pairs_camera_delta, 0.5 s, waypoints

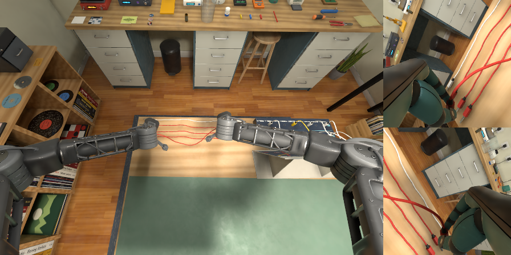R 176 -1 776, 42 40 81, -17 -85 50, 3, tips 15 34 124, 16 60 124, 7 45 63, -11 44 55. L -208 29 766, -43 39 81, -20 84 -51, 2, tips 15 -34 124, 16 -58 126, 7 -44 64, -10 -42 57. Base. Head 0 65. Camera 838, 0 -42 -91

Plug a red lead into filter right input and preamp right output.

R: position x=-47 y=-53 z=-31 rotation rx=-4.7 ry=-19.7 rz=+4.0 grip=-3 thumb thumb_x=+1 thumb_y=+7 thumb_z=-2 index index_x=+0 index_y=-7 index_z=-1 middle middle_x=+0 middle_y=+0 middle_z=+0 ring ring_x=+0 ring_y=-1 ring_z=+0 | L: position x=+24 y=-28 z=-43 rotation rx=-5.9 ry=+20.3 rz=-3.5 grip=-2 thumb thumb_x=+1 thumb_y=-9 thumb_z=-3 index index_x=+1 index_y=+9 index_z=-3 middle middle_x=+0 middle_y=+0 middle_z=-1 ring ring_x=+0 ring_y=-1 ring_z=-1 | base forward=+0 left=+0 turn_left=+0.0 | head pan=+0.1 tilt=+0.0
